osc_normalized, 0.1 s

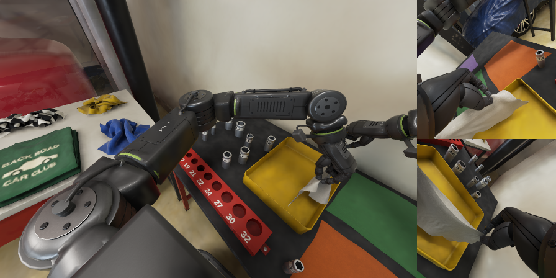R 656 -135 172, 25 -6 -97, 26 96 0, 0, tips 12 34 103, 14 46 105, 6 38 53, -9 36 47, -18 35 43. L 461 -82 172, 0 0 -100, 26 96 0, 0, tips 11 -34 104, 14 -46 105, 6 -38 55, -8 -35 49, -18 -35 44. Base. Head 36 44. Camera 121 48 511, 58 43 -69, 59 -81 0

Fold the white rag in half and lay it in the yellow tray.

[0.003, -0.007, 0.000, 0.000, 0.000, 0.000, 1.00, 0.000, 0.000, 0.000, 0.000, 0.000, 0.000, 0.000, 0.000, 0.000, 0.000, 0.000, 0.000, 0.000, 0.000, 0.000, -0.001, -0.003, -0.011, 0.000, 0.000, 0.000, 1.00, 0.000, 0.000, 0.000, 0.000, 0.000, 0.000, 0.000, 0.000, 0.000, 0.000, 0.000, 0.000, 0.000, 0.000, 0.000, 0.000, 0.000, 0.000, 0.000, 0.000]
